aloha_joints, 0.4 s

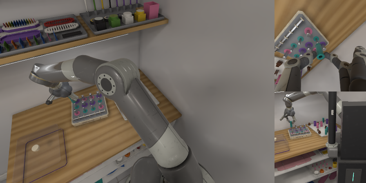R joints -42 47 28 70 -59 68 -6, 506 596 158, 32 9 -94, 36 91 21, 21, tips 0 -24 176, 30 114 166, 0 21 178, -30 114 166. Torso joints 711. Base. Camera 18 158 778, 66 2 -75, 3 -100 0
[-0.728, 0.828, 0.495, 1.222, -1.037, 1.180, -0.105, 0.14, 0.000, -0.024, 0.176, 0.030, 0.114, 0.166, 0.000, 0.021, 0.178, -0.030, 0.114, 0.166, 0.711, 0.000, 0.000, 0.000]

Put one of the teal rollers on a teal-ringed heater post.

[-0.735, 0.858, 0.486, 1.218, -1.037, 1.169, -0.096, 0.04, 0.000, -0.020, 0.175, 0.030, 0.117, 0.164, 0.000, 0.017, 0.177, -0.030, 0.117, 0.164, 0.711, 0.000, 0.000, 0.000]
